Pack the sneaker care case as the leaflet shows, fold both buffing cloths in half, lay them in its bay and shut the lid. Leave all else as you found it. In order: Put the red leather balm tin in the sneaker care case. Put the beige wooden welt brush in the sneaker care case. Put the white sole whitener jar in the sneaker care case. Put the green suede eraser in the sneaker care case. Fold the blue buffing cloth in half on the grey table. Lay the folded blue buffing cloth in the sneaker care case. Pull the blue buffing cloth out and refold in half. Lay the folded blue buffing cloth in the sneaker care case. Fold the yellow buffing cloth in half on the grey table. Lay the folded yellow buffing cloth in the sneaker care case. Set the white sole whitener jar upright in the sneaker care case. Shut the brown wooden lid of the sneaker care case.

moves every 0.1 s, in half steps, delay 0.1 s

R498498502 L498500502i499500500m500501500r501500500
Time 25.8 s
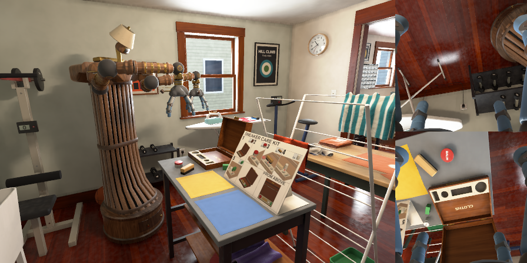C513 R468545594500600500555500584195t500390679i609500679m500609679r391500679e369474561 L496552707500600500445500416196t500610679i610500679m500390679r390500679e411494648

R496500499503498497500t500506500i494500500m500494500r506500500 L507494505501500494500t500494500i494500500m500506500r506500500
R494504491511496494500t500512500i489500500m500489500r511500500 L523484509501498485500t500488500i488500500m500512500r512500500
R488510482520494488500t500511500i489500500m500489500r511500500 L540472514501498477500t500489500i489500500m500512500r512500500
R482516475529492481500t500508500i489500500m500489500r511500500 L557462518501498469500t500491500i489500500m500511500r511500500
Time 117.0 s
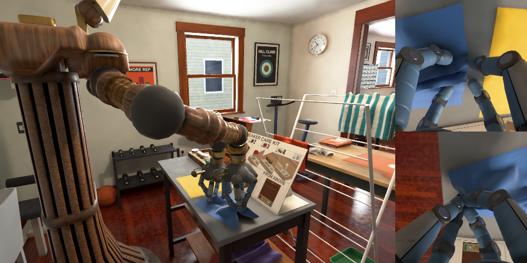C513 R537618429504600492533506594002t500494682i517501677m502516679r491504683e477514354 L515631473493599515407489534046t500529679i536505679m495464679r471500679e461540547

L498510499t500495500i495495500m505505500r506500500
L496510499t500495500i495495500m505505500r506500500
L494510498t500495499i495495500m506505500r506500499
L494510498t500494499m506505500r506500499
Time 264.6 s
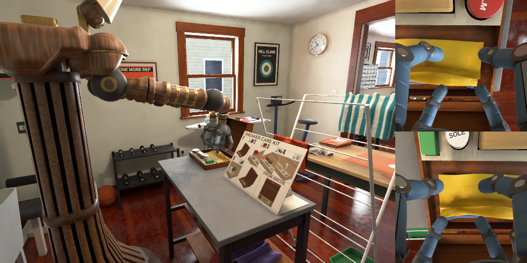C513 R535613591490599496538508592080t500450678i549500679m500550679r451500679e514519494 L522613626491600496408493539080t500550679i550500679m500450679r451500679e424525637

hold
R502498494
hold
R499500496 L501500498
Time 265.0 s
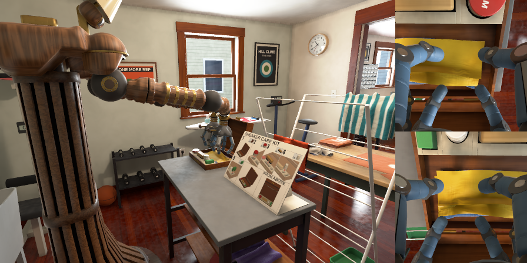C513 R537614592490599496538508592080t500450678i549500679m500550679r451500679e512521497 L523614626490599496408493539080t500550679i550500679m500450679r451500679e426525635

R499514496 L506514500e519504482
R499530497 L508530501e526510475
R501536498 L506536500
R503534499 L505534498
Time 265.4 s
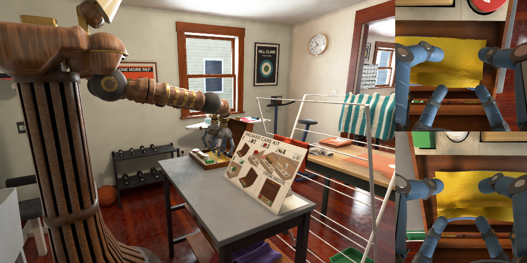C513 R537620592490599496538508592080t500450678i549500679m500550679r451500679e511524498 L525619626490599496408492539080t500550679i550500679m500450679r451500679e429527632

R501528498 L501528498
R497522497 L499520497
R499514496 L499512497
R501508498 L501508498
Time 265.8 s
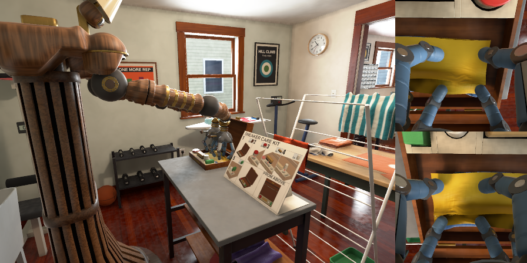C513 R537625592490599496538508592080t500450678i549500679m500550679r451500679e509527500 L525625626490599496408493539080t500550679i550500679m500450679r451500679e429530631

R504502499e488500521 L503504499
R508498501 L506500500
R512496502 L510498502
R512498502 L510496502
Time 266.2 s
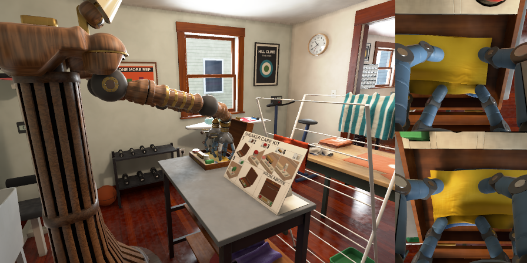C513 R539626593490599496538508592080t500450678i549500679m500550679r451500679e508526502 L527626627490599496408493539080t500550679i550500679m500450679r451500679e431530629

R512498502 L510496502
R512496502 L510498502
R510496502 L508498501
R508498501 L506498502
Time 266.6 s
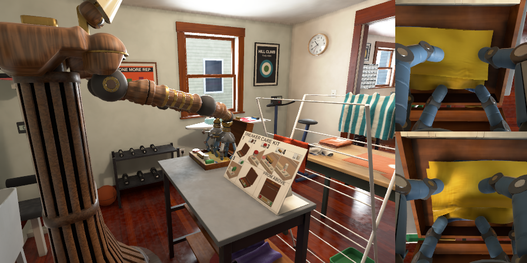C513 R542626594490599496538508592080t500450678i549500679m500550679r451500679e506527506 L529626628490599496408493539080t500550679i550500679m500450679r451500679e434530626

R506498500 L504496499
R503498499 L503496499
hold
R498496495
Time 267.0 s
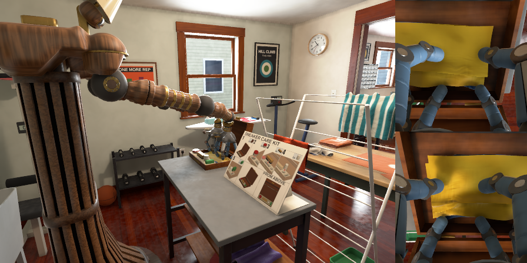C513 R544626595490599496538508592080t500450678i549500679m500550679r451500679e505527507 L530625629490599496408493539080t500550679i550500679m500450679r451500679e435530625

R498490495 L497490497
R498480495 L497480497
R495468496 L497468497
R493456495 L493458495e505478504
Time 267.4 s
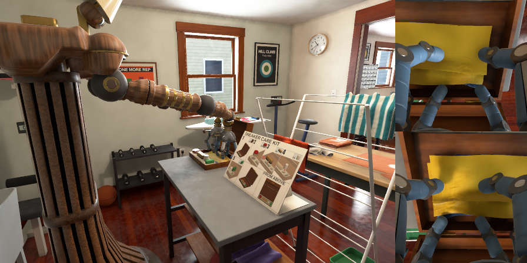C513 R544623595491599496538508592080t500450678i549500679m500550679r451500679e506526506 L530623628490599496408493539080t500550679i550500679m500450679r451500679e434529626

R484444490 L484444492e494472517
R474436484 L472434490e479472529
R466444471503500499500e532470452 L461440490499500496500e463480542
R458460457504500495500e538472435 L453448496500500494500
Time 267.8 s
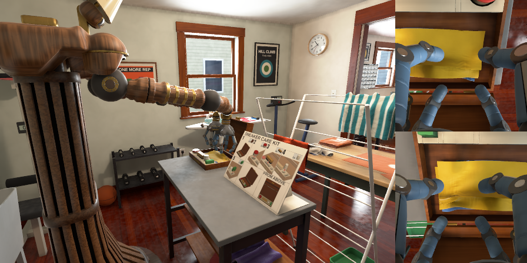C513 R540611593491600496538507592080t500450678i549500679m500550679r451500679e511520499 L526611627491600497408493539080t500550679i550500679m500450679r451500679e430523633

R454464445503500492500 L445450499503500492500
R448462438503500492500 L445448499503500492500
R445466429502500494500 L449454499503500492500
R442472419501500496500e524482415 L458464498502500494500
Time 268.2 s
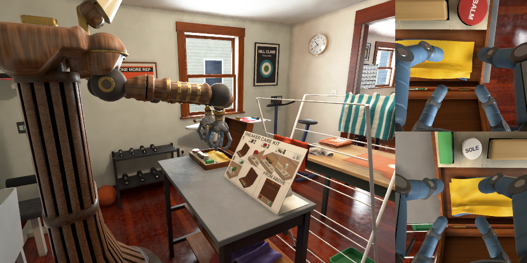C513 R528603579499600499539501592080t500450678i549500679m500550679r451500679e522512476 L514599627499600500408499539080t500550679i550500679m500450679r451500679e412518647

R442480409501500498500e521486414 L477478498
R440490402500500500500e516490414 L492492499
R440496397e511494417
R440498397e507500417
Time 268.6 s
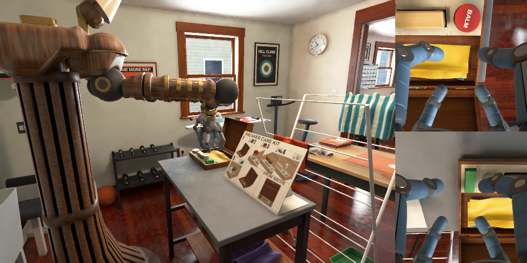C513 R515600558501600501539499592080t500450678i549500679m500550679r451500679e526508456 L511597627500600500408500539080t500550679i550500679m500450679r451500679e408517649

R438498396e503502416
R440498395e499500415
R448498392e495498415 L499496497
R459500391e491496407
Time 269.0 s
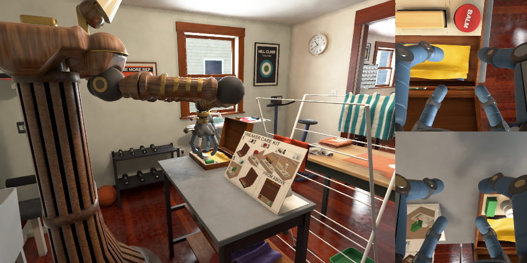C513 R504599538501600501539499592080t500450678i549500679m500550679r451500679e527508441 L511597627500600500408500539080t500550679i550500679m500450679r451500679e408517649

R472502390e486494405
R483502389e480492397
R490504392e474494397
R493504395e469488404
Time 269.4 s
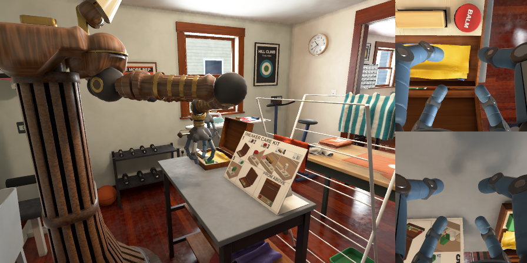C513 R499600512500600501539499592080t500450678i549500679m500550679r451500679e522505412 L511596627500600500408500539080t500550679i550500679m500450679r451500679e409517649

R497502416
R496502441
R498502470
R499500491
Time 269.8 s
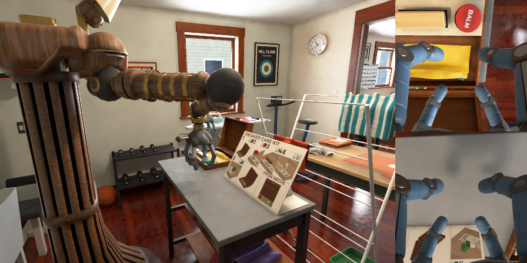C513 R499601498500600501539499592080t500450678i549500679m500550679r451500679e517504398 L511596627500600500408500539080t500550679i550500679m500450679r451500679e409517649

hold
hold
hold
hold
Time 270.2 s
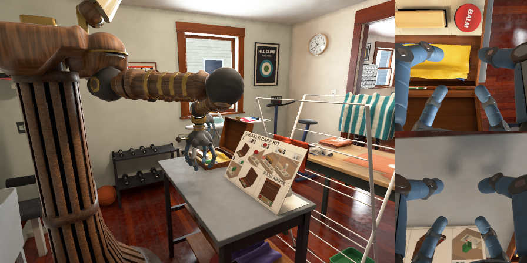C513 R499601498500600500539500592080t500450678i549500679m500550679r451500679e517503399 L511597627500600500408500539080t500550679i550500679m500450679r451500679e409517649

hold
R497498501 L497498501
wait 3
Lt500502501i504500501m500498501r496500501
Lt500516504i525500505m500485504r475500505
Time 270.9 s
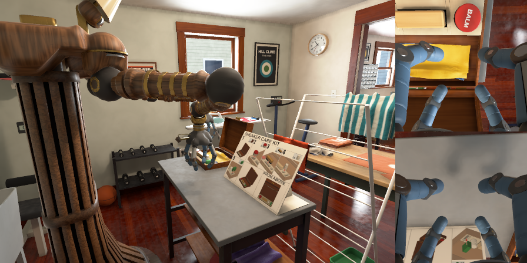C513 R499601498500600500539500592080t500450678i549500679m500550679r451500679e517503399 L511596627500600500408500539080t500550679i550500679m500450679r450500679e409517649

Lt500534505i552500503m500463505r448500503
Lt500545501i578500486m500449500r422500486
Lt500542496i569500476m500456496r431500476
Li535500483r464500483
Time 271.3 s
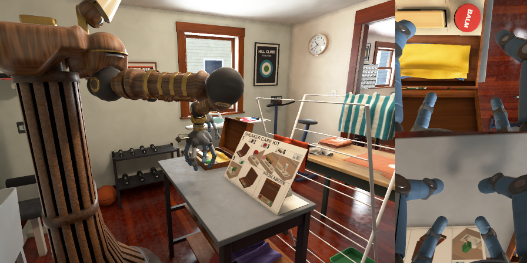C513 R499601498500600500539500592080t500450678i549500679m500550679r451500679e517503399 L511596627500600500408500539176t500597682i626500672m500401682r375500672e409517649

Lt500515496i516500489r484500489
Lt500506498i510500492r490500492
Lt500502499m500498499
Lt500499500
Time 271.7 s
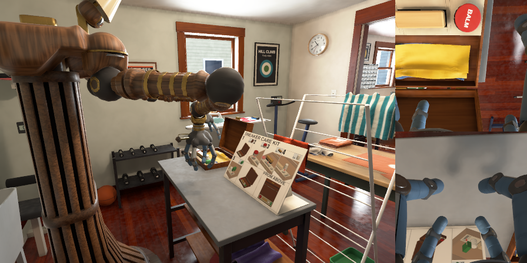C513 R499601498500600500539500592080t500450678i549500679m500550679r451500679e517503399 L511596627500600500408500539196t500611679i644500659m500391679r356500659e409517649

L501492498501504496500t500491500m500505499
L508482496505510493500t500487500m500511500
L514472492509516493500t500488500m500512500
L519464490510520489500t500492500m500511500e513474498
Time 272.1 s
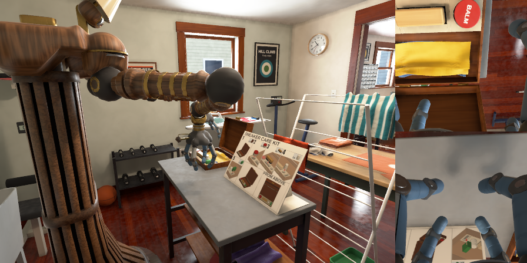C513 R499601498500600500539500592080t500450678i549500679m500550679r451500679e517503399 L513593627504600503411502545178t500598679i645500659m500401679r354500658e409515649

L526458488513524488500t500494500m500511500
L528452489514526486500t500495500m500511500
L529450485514528484500t500495500m500511500
L529450489515528482500t500493500m500511500
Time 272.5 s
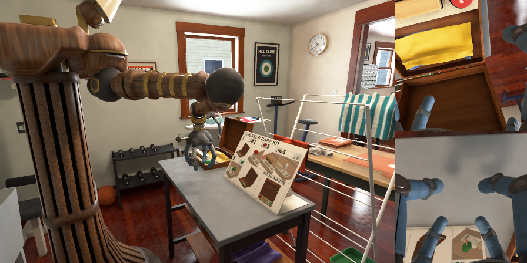C513 R499601498500600500539500592080t500450678i549500679m500550679r451500679e517504399 L519585625514598511420504560160t500592679i645500659m500413679r354500658e410510649

L528452489514528484500t500492500m500511500e504474499
L528452489514528484500t500492500m500512500e504472499
L530452488514528484500t500492500m500512500e504472499
Re501506503 L532452488514528484500t500492500m500512500e505480498
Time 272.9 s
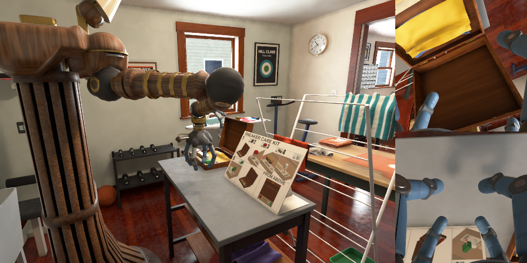C513 R499601498500600500539500592080t500450678i549500679m500550679r451500679e517504399 L528573622530594518438505578133t500581679i645500659m500428679r354500658e410502650

L536452490514526486500t500492500m500512500e508482496
L541456494514524486500t500492500m500512500
L543464494511520487500t500492500m500512500
L546464497508516490500t500489500m500512500
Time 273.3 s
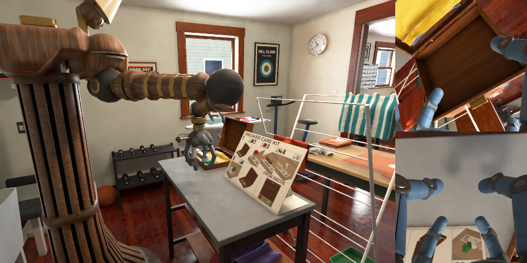C513 R499601498500600500539500592080t500450678i549500679m500550679r451500679e517504399 L536564621542589520452502588112t500572679i645500659m500441679r354500658e411498649

L549470501505514491500t500488500m500506500
L551474501505510493500t500488500m500506500
L548478503504506495500t500488500e536492477
L550482503503504497500t500495500m500502500
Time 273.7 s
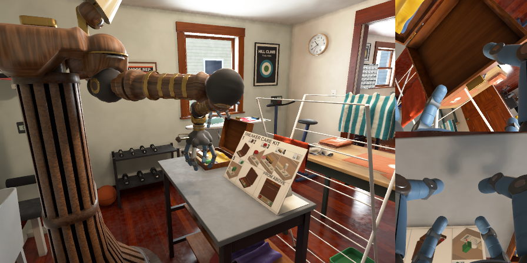C513 R499601498500600500539500592080t500450678i549500679m500550679r451500679e517504399 L549558621548586520461500592085t500555679i645500659m500451679r354500658e418496645

L549486505501502496500t500496499i500500499m500508498r502500501
L549490505t500497500i501500499m500501500r500500499
L547490506m500502499r499500499
L542490507t500493499i501500499m500507498r502500502
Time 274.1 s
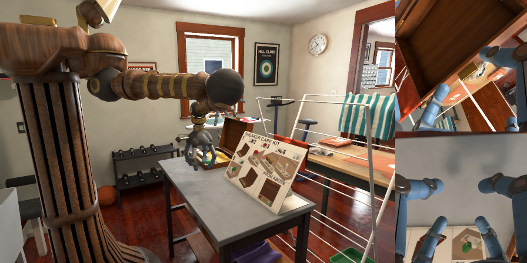C513 R499601498500600500539500592080t500450678i549500679m500550679r451500679e517504399 L561556622549585520462500593077t500551679i643500660m500454678r355500658e426496639

L534492506t500499500i503500497m500499500r499500500e534496472
L526492503t500499500i504500496m500497501e528498476
L514494503
L502498501m500497501
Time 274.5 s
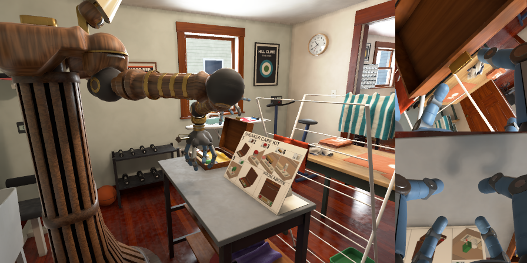C513 R499600498500600500539500592080t500450678i549500679m500550679r451500679e517504399 L568554623549585520462500593075t500548679i642500661m500454678r354500657e431495635

hold
hold
hold
hold
L497498501
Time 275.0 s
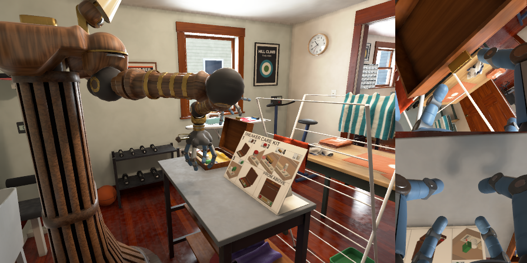C513 R499601498500600500539500592080t500450678i549500679m500550679r451500679e517504399 L568554623549585520462500593076t500548679i643500661m500453679r354500658e431495635

hold
hold
L495498502
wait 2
L504514501t500498500i503500497m500503500
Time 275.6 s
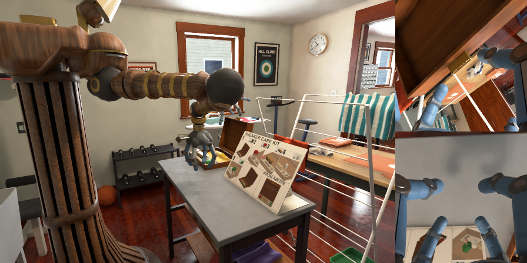C513 R499601498500600500539500592080t500450678i549500679m500550679r451500679e517504399 L567554624549585520462500593076t500548679i643500661m500453679r354500658e431496635

L511530504t500492500m500509500
L515534505t500488500m500512500
L513526505t500488500m500512500
L505514504t500488500m500513500
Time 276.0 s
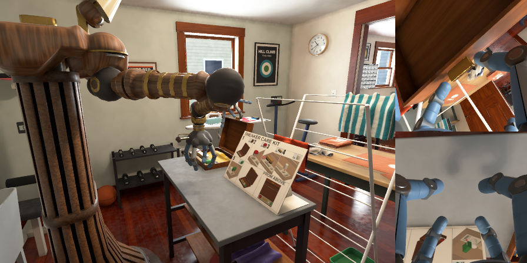C513 R499601498500600500539500592080t500450678i549500679m500550679r451500679e517504399 L571561625549585520462500593054t500537679i642500661m500463679r354500658e433500633

Lt500488500m500513500
Lt500499499m500502499
Lt500498497i503500497m500506495r502500501
Lt500494496i499500501m500511493r506500505
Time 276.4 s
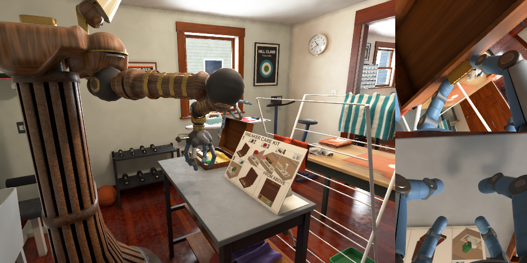C513 R499601498500600500539500592080t500450678i549500679m500550679r451500679e517504399 L571562625549585520462500593047t500533679i641500662m500467680r355500658e433500633

Lt500492496i495500504m500512494r507500506
L494496500i493500506r508500506
L484492496i492500506m500512495r508500506
L473486492499500502500i493500505r508500506
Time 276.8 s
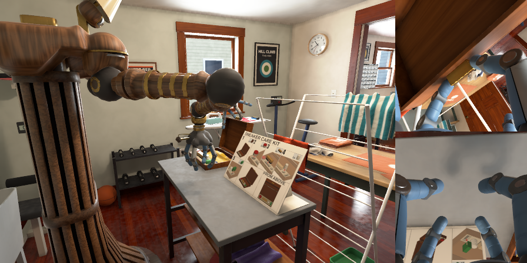C513 R499601498500600500539500592080t500450678i549500679m500550679r451500679e517504399 L571562625549585520462500593045t500533678i636500666m500468678r363500665e433500633

L456482486r508500505e483486517
L443480481499500502500r508500505e474484525
L427478473499500504500i501500499r508500505e464486529
L415482469r508500505e458490534
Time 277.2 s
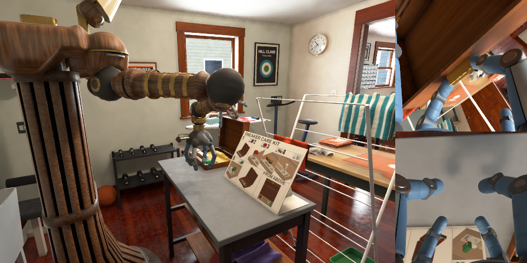C513 R499600498500600500539500592080t500450678i549500679m500550679r451500679e517504399 L561559621548585520462500593045t500532678i627500672m501468679r372500671e428497638

L412490468496500505500r508500504e457492531
L412498468e460494528
L412510466498500506500e461504526
L414514467498500506500i504500497r503500501e465504521
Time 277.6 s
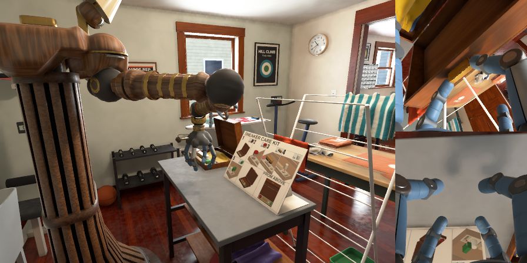C513 R499600498500600500539500592080t500450678i549500679m500550679r451500679e517503399 L540558612546587519462500592045t500532678i625500674m500468679r381500676e415495647

Re502502505 L414524467498500506500e468510518
L416530467497500508500e470516517
L422534469e470518517
L422542469498500506500e471522515
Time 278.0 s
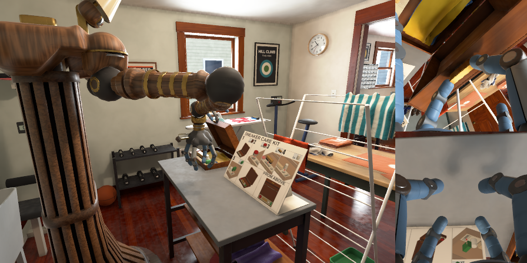C513 R499600498500600500539500592080t500450678i549500679m500550679r451500679e517503399 L525564606543588518462500592045t500533678i623500675m500468678r383500677e408496651

L426548471498500506500e474528512
L429554472498500506500e474530512
L435558474498500506500e483530506
L439564476498500506500e480536508
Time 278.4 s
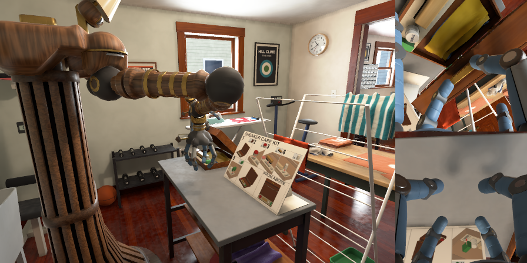C513 R499601498500600500539500592080t500450678i549500679m500550679r451500679e517503399 L507577599540590517462500592045t500533678i623500675m500468678r384500677e400503655

L444570478498500506500e483542505
L448574479498500506500e487544502
L454578481498500506500e487546502
L461578484e490546498
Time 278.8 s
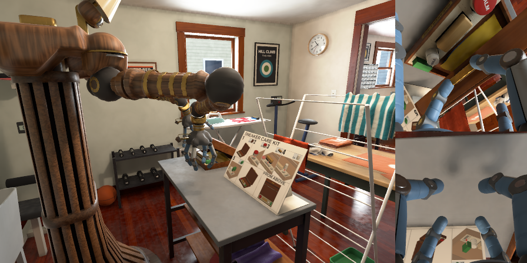C513 R499601498500600500539500592080t500450678i549500679m500550679r451500679e517503399 L497591595538591516462500592045t500533678i623500675m500468678r384500677e397510655

L467578486499500504500e493546495
L474574489498500506500
L482564491
L487554495499500502500
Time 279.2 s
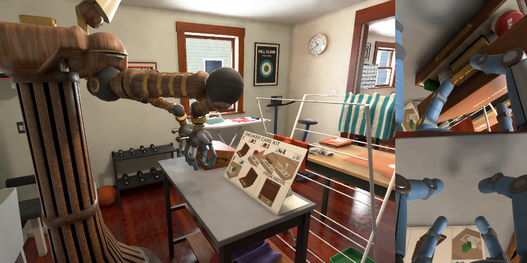C513 R499601498500600500539500592080t500450678i549500679m500550679r451500679e517503399 L490610592535593515462500592045t500533678i623500675m501469678r384500677e394522654

L492540497499500502500m498510496r501500501
L494530498
L498520499
L498514499
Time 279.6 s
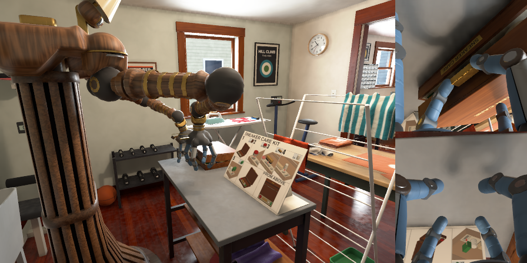C513 R499601498500600500539500592080t500450678i549500679m500550679r451500679e517503399 L489617591534593514462500592045t500533678i623500675m501469678r384500677e394527653

L498508499
L500506500497500501500
L500504500
L498504499500500500500
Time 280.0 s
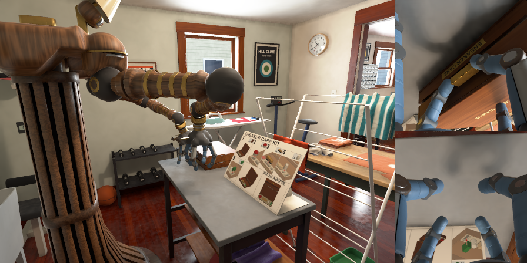C513 R499601498500600500539500592080t500450678i549500679m500550679r451500679e517503399 L489619591533593513462500592045t500533678i623500675m501469678r384500677e393528653

L498504499
L500502500
L500500500
hold
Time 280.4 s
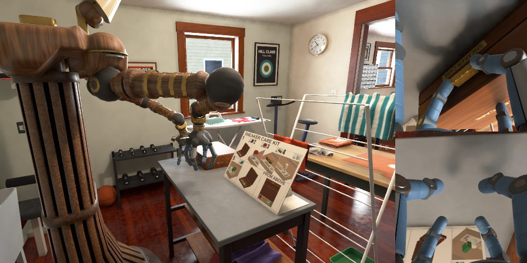C513 R499601498500600500539500592080t500450678i549500679m500550679r451500679e517503399 L489621591533593514462500592045t500533678i623500675m500469678r384500677e393529653

hold
L500498500t500494498i505500497m498508497
L500500500t500498499i502500499m499503499
L500498500t500501500i501500500m500499500
Lt500501500i499500500m500499500
L498496499t500501500m500498500
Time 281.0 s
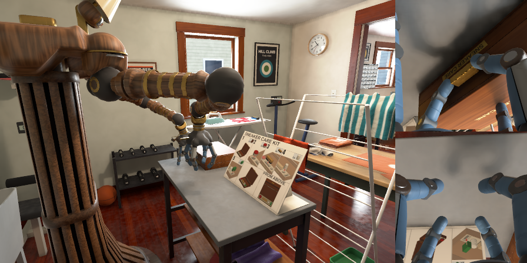C513 R499601498500600500539500592080t500450678i549500679m500550679r451500679e517503399 L489621591533593514462500592047t500535679i624500674m500468679r384500677e393529653

L496492499t500502500m500497500
L489476496t500506500i508500495m500493500r490500495
L478460496t500511499i514500491m500488500r483500491e494472511
L461450501t500512500i516500489m500486500r483500490
